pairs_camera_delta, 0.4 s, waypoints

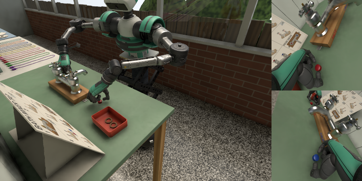R -457 -112 1131, 4 82 57, 20 56 -81, 20, tips 16 22 106, 17 71 108, 6 44 74, -10 40 66, -21 39 60. L -190 59 854, 5 82 57, 98 -15 14, 20, tips 17 -23 107, 17 -71 108, 6 -44 74, -10 -40 66, -21 -39 60. Base. Camera 1380, -4 -82 -56

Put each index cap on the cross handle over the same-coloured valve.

R: position x=+0 y=+7 z=+5 rotation rx=-0.1 ry=+0.0 rz=+0.0 grip=+1 thumb thumb_x=+0 thumb_y=+0 thumb_z=+1 index index_x=+0 index_y=+0 index_z=+0 middle middle_x=-1 middle_y=+0 middle_z=+0 ring ring_x=+0 ring_y=+0 ring_z=+0 little little_x=+0 little_y=+0 little_z=-1 | L: position x=+1 y=+11 z=+7 rotation rx=-0.1 ry=-0.2 rz=+0.0 grip=-1 thumb thumb_x=+0 thumb_y=+0 thumb_z=+0 index index_x=+0 index_y=+1 index_z=+0 middle middle_x=+0 middle_y=+0 middle_z=+1 ring ring_x=+0 ring_y=+0 ring_z=+0 little little_x=+1 little_y=+0 little_z=+0 | base forward=+0 left=+0 turn_left=+0.0
